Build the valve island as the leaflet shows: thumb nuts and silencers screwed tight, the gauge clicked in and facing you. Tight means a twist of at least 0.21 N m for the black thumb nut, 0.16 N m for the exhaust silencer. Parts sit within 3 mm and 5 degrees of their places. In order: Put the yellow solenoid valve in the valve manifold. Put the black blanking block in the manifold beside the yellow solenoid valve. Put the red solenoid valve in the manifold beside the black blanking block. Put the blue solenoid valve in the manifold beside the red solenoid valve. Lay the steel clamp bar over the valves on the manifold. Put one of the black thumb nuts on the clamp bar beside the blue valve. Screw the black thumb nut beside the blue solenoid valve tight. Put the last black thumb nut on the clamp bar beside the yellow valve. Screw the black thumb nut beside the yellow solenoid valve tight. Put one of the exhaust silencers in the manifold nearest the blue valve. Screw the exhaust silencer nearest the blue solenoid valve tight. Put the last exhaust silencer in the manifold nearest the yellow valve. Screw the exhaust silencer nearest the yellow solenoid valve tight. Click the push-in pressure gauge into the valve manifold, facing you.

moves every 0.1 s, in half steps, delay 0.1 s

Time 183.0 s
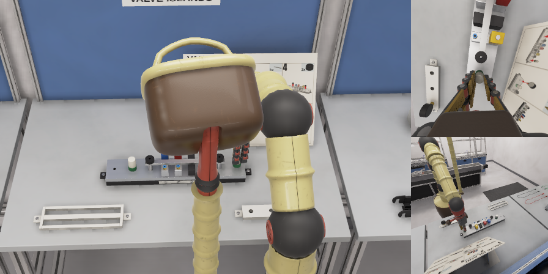C545 R527824552500600501497499600021e541700464

R503500497500618500500
R503500497500618500500
R503500497499618502500
R501500498499616502500
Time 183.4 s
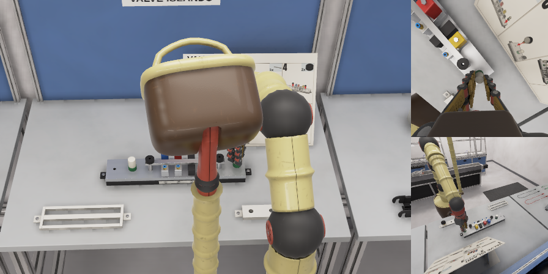C545 R527824552501600500573499569021e541700464

R501500498500616500500
R501500498500618500500
R501500498500618500500
R501500498500618500500
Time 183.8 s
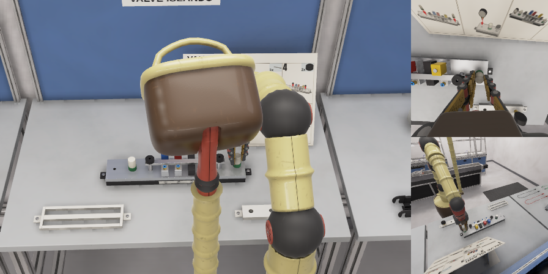C545 R527824552501600500600499492021e541700464

R501500498500618500500
R501500498500618500500
R501500498500618500500
R503500500500618500500
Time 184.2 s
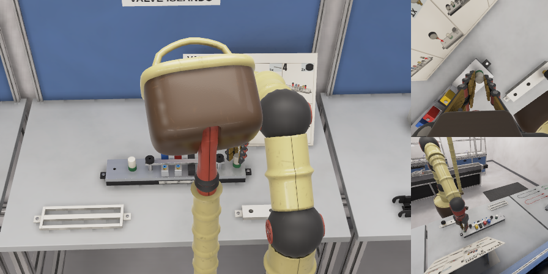C545 R526824552500600499561499421021e541700464

R503500500500618500500
R503500500500618500500
R503500500500610500500
R503500500500570500500
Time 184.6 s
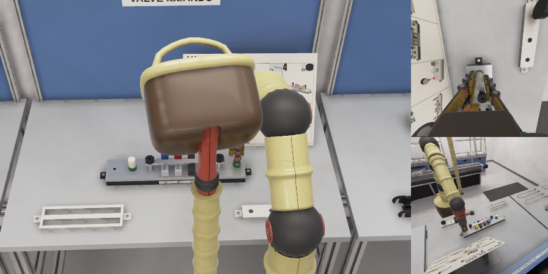C545 R526824552500600499482499402021e541700464

R504500498500528500500
hold
hold
R501496498500500500500
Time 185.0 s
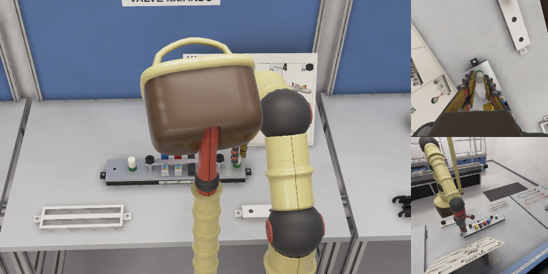C545 R526824552500600499460499408021e541700464

hold
hold
hold
R503496497500500500515
R503496497500500500507
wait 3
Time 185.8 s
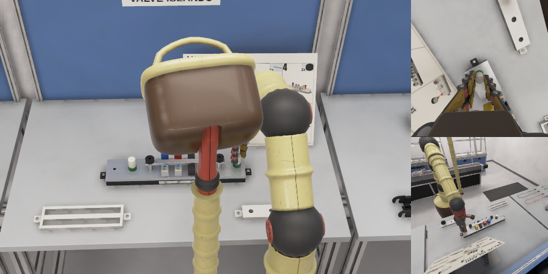C545 R526824552500600499460499408027e541700464

R503498500
hold
hold
R501496498
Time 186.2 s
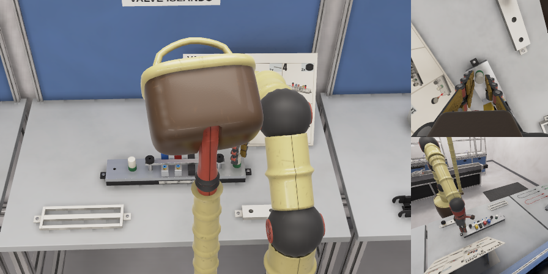C545 R526824552500600499460499408028e541700464

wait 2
R504498498502452501500
R505498497502406501500
R505496497500384500500
R503496497500384500500
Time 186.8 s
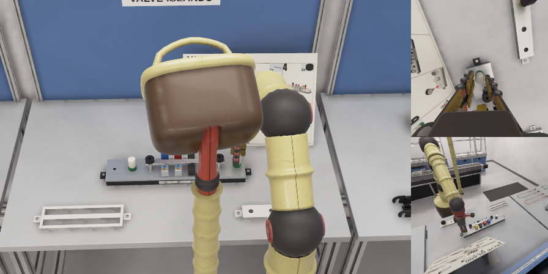C545 R527824552500600500501500400028e541700464

R501498498500382500500
R503498497500382500500
R504496498500384500500
R503496497502384501500
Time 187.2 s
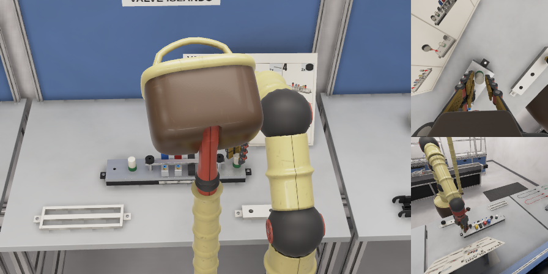C545 R527824552500600499575499434028e541700464

R501496498502384501500
R501498498500382500500
R503498500500382500500
R503498500500384500500
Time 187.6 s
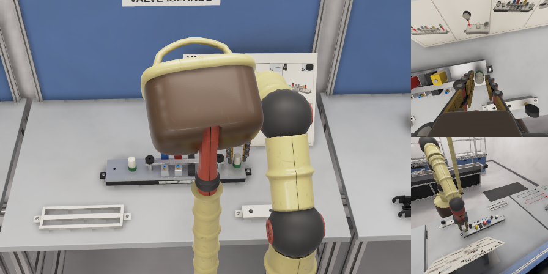C545 R527824552500600499599500512028e541700464

R501496498500384500500
R501496498501382498500
R503496497502382501500
R503496497502384501500
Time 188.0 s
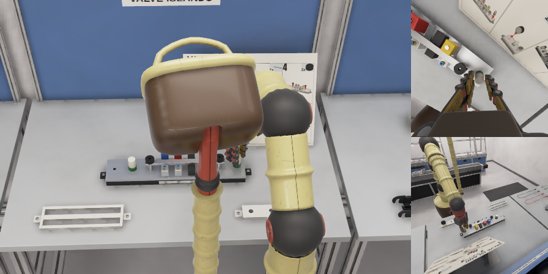C545 R527824552501600500558500582028e541700464

R503496497500384500500
R501498498500384500500
R501498498500384500500
R503498500502382501500
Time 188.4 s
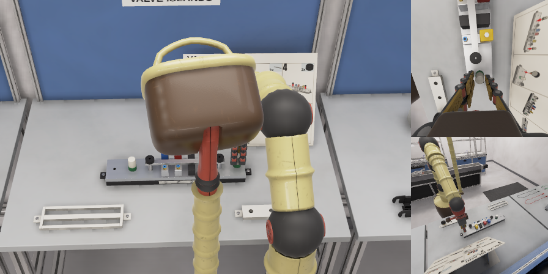C545 R527824552500600500479500598028e541700464

R501496498502382501500
R503496497500384500500
R503496497501384498500
R501498498500390500485
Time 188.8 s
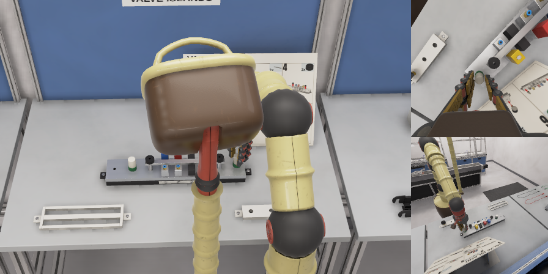C545 R527824552500600500413500550028e541700464

R501498498500426500500
R503498500500468500500
hold
R503496497
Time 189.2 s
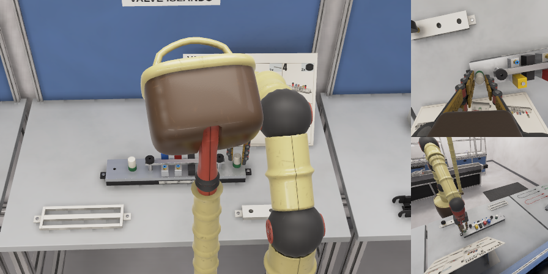C545 R527824552500600500400500508022e541700464

hold
hold
R503496497500546500500
R503496497500594500500
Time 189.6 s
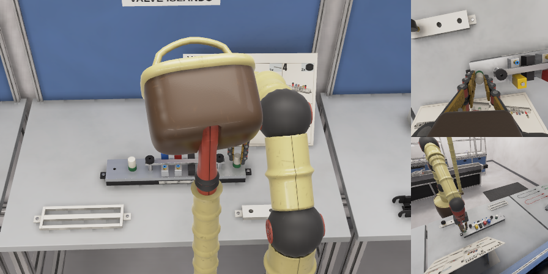C545 R527824552500600500401500510021e541700464

R503496497500616500500
R503496497500618500500
R503496497500618500500
R503496497500618500500
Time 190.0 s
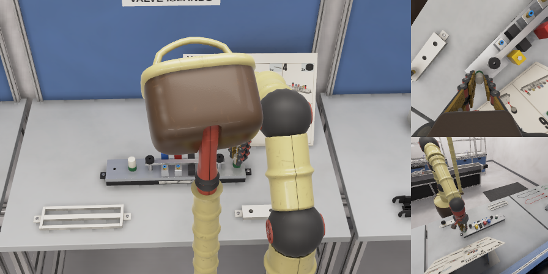C545 R527824552500600500440500580021e541700464

R503496497500616500500
R503496497500616500500
R501496498500618500500
R501496498500618500500
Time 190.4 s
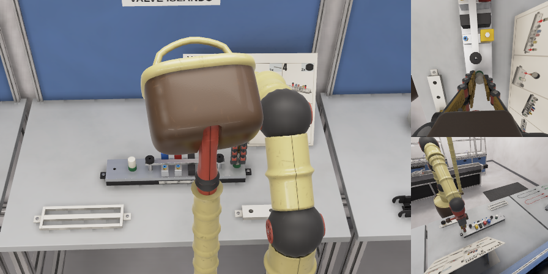C545 R527825552501600500518500598021e541700464

R501496498500618500500
R501496498500618500500
R501496498500618500500
R501496498500616500500
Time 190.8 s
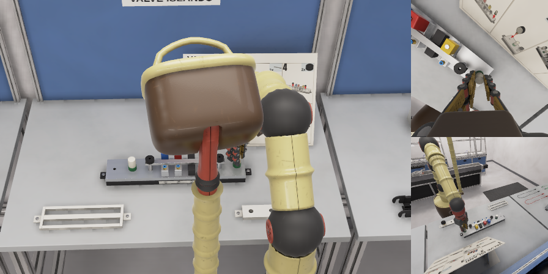C545 R527825552501600500586500552021e541700464

R501496498500616500500
R503496500500618500500
R503496500500618500500
R503496500500618500500
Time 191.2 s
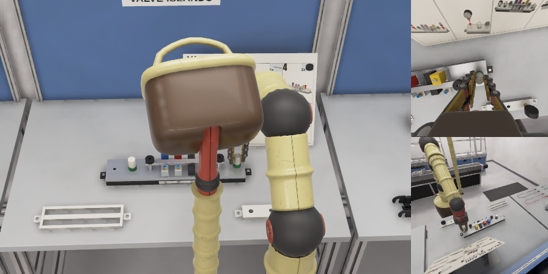C545 R527825552500600499596500471021e541700464

R503496500500618500500
R503496500500618500500
R503496500500616500500
R503496500500616500500
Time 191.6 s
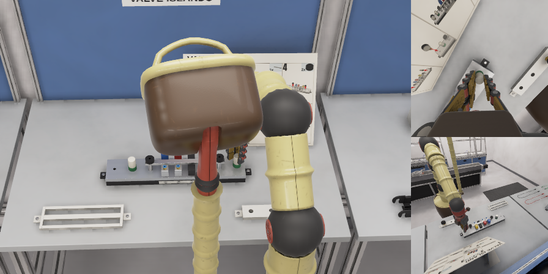C545 R526825552500600500543500410021e541700464

R503496500500618500500
R504496498500610500514
R504496498500570500507
R504496498500528500500
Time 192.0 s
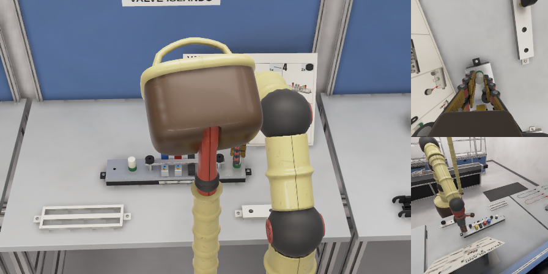C545 R526825552500600500466500406021e541700464

hold
hold
hold
hold
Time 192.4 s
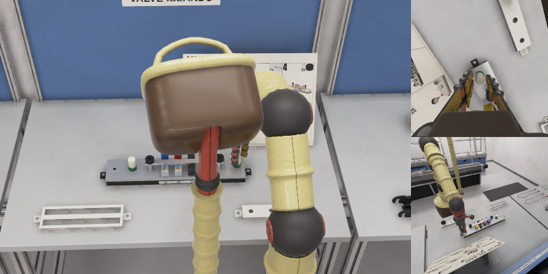C545 R527825552500600500461500408030e541700464

hold
hold
hold
R501496498500454500500
R501496498500408500500
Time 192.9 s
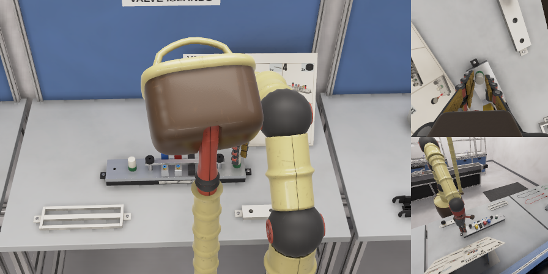C545 R527825552500600500472500404028e541700464

R501496498500384500500
R503498497500384500500
R503498497500384500500
R503496500500384500500
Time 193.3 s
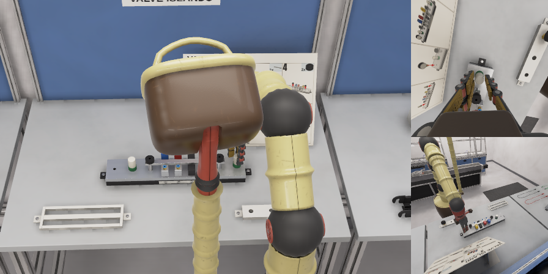C545 R527825552500600499551499414028e541700464

R503496500500382500500
R501496498500382500500
R503498497500384500500
R501496498502384501500
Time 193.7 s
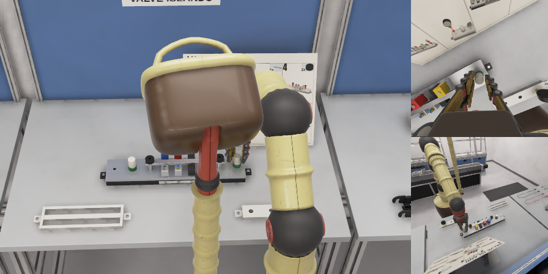C545 R527825552501600500598499480028e541700464

R501496498500384500500
R501496498500382500500
R501498498500382500500
R504498498500384500500
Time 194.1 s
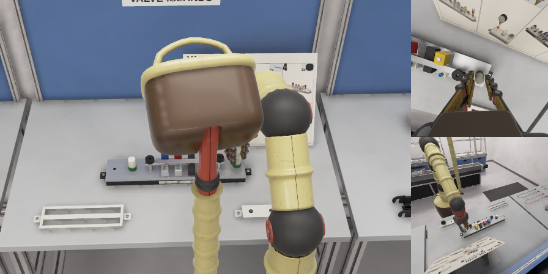C545 R527824552501600500580500560028e541700464

R504496498500384500500
R501496498500384500500
R501496498502384501500
R501498498502384501500
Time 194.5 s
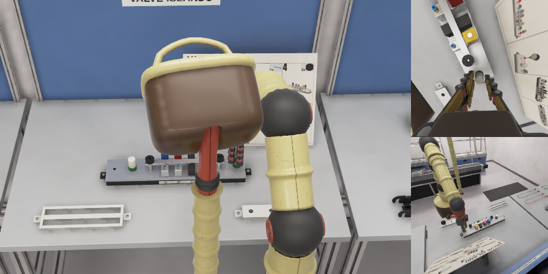C545 R527824552500600500510500599028e541700464

R503498497500382500500
R503498497500382500500
R501496498500384500500
R501496498502384501500
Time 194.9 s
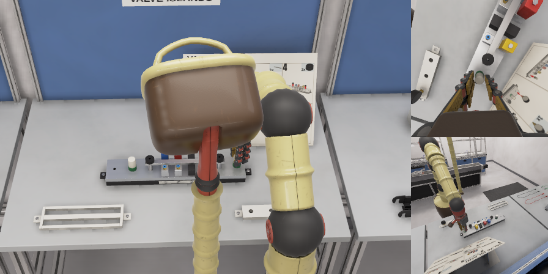C545 R527825552500600500433500574028e541700464

R501496498502384501500
R503498497500390500486
R504498498500428500500
R503498500500468500500
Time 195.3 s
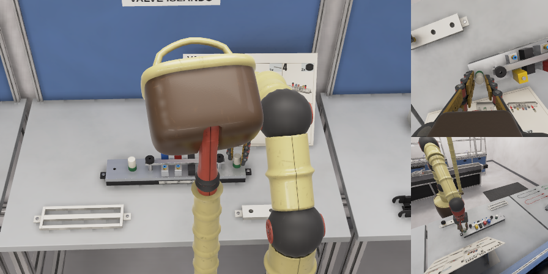C545 R527825552500600500401500512028e541700464

hold
R503496497
hold
hold
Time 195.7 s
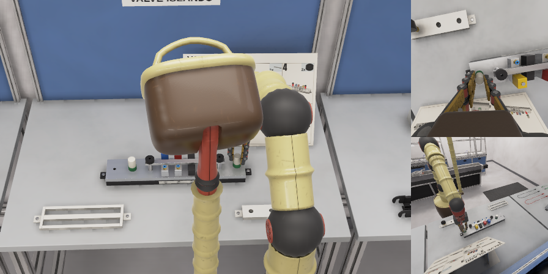C545 R527825552500600500400500509021e541700464

hold
hold
R503496497500546500500
R503496497500594500500
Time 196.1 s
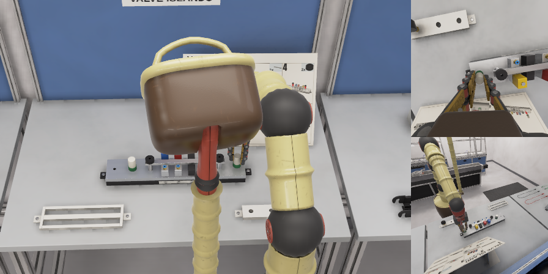C545 R527825552500600500402500519021e541700464

R503496497500616500500
R503496497500616500500
R503496497500618500500
R503496497500618500500
